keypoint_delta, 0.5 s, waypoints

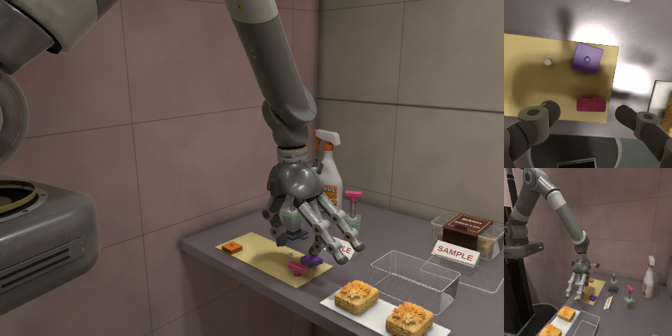R 87 379 798, 6 100 0, 73 -5 -69, 60, tips 0 -43 176, 30 125 157, 0 41 178, -30 124 157. Camera 454, -1 26 96, 100 2 0

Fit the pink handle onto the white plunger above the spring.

R503505492491501495496500488t500499500i500500500m500500500r500500500
